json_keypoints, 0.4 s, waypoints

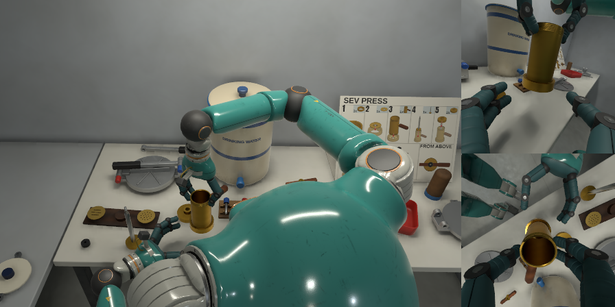R 356 29 194, 0 0 -100, 85 53 0, 47, tips 0 -33 145, 12 31 146, -12 31 147. L 345 85 90, 19 -98 -4, -97 -19 13, 90, tips 0 54 145, 12 -56 146, -12 -51 146. Base. Camera -262 311 906, 66 -40 -64, -51 -86 1
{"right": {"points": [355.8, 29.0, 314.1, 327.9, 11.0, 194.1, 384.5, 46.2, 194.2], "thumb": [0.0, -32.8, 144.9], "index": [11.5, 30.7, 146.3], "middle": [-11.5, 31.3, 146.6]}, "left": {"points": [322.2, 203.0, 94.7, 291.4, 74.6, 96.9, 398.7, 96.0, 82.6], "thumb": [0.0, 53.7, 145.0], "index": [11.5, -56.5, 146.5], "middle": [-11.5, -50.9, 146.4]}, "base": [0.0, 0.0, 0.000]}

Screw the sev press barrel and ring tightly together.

{"right": {"points": [355.2, 29.6, 315.5, 333.5, 15.4, 195.5, 378.0, 43.1, 195.6], "thumb": [0.0, 0.4, 132.3], "index": [11.5, 4.8, 138.3], "middle": [-11.5, 4.0, 138.5]}, "left": {"points": [321.1, 211.3, 94.6, 289.9, 83.1, 97.1, 396.6, 103.7, 82.9], "thumb": [0.0, 53.6, 145.0], "index": [11.5, -52.1, 146.3], "middle": [-11.5, -51.9, 146.4]}, "base": [-0.4, 0.4, 0.000]}
